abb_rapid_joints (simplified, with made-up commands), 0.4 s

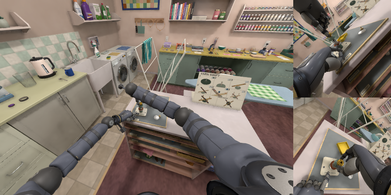R joints 61 13 -57 71 17 -101 85, 666 -140 118, 0 0 -100, 69 -73 0, 12, tips 15 27 124, 15 66 126, 7 43 74, -10 40 66, -22 40 60. L joints 44 15 -60 69 66 -27 -25, 619 -56 3, 22 -33 -92, -53 75 -39, 0, tips 33 -78 95, 29 -110 122, 6 -40 64, -9 -37 59, -22 -37 54. Torso joints 787. Base. Head -17 40. Camera 129 -23 629, 73 -23 -64, -29 -96 0
T_ROB_R: MoveAbsJ [61.1,13.1,-57.2,70.9,16.9,-100.8,84.7], v10, fine, tool0;
T_ROB_R: g_MoveTo 12.5;
T_ROB_R: Set_thumb [15.5,27.0,124.3];
T_ROB_R: Set_index [15.3,65.5,125.9];
T_ROB_R: Set_middle [6.6,43.4,73.7];
T_ROB_R: Set_ring [-9.9,40.3,66.0];
T_ROB_R: Set_little [-21.6,39.5,59.8];
T_ROB_L: MoveAbsJ [43.8,15.1,-60.1,68.6,66.5,-27.4,-25.3], v10, fine, tool0;
T_ROB_L: g_MoveTo 0.0;
T_ROB_L: Set_thumb [32.6,-77.9,94.8];
T_ROB_L: Set_index [29.4,-110.3,121.6];
T_ROB_L: Set_middle [5.6,-39.8,64.3];
T_ROB_L: Set_ring [-9.4,-37.1,58.7];
T_ROB_L: Set_little [-21.7,-37.4,54.3];
Set_torso [787.2];
Set_base [0.0,0.0,0.0];
Set_head [-17.1,40.0];

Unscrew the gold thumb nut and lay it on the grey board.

T_ROB_R: MoveAbsJ [59.2,26.9,-58.3,82.0,34.5,-74.3,45.6], v150, fine, tool0;
T_ROB_R: g_MoveTo 0.0;
T_ROB_R: Set_thumb [16.4,39.4,121.2];
T_ROB_R: Set_index [17.4,52.8,121.6];
T_ROB_R: Set_middle [6.6,43.4,70.7];
T_ROB_R: Set_ring [-9.8,40.3,62.0];
T_ROB_R: Set_little [-20.6,39.5,56.8];
T_ROB_L: MoveAbsJ [44.2,14.4,-60.9,66.7,65.8,-28.8,-25.1], v30, fine, tool0;
T_ROB_L: Set_thumb [32.6,-78.5,94.8];
T_ROB_L: Set_index [27.4,-90.3,126.6];
T_ROB_L: Set_middle [5.6,-39.8,64.2];
T_ROB_L: Set_ring [-9.4,-37.2,58.6];
T_ROB_L: Set_little [-21.6,-38.0,54.0];
Set_head [-17.0,40.0];
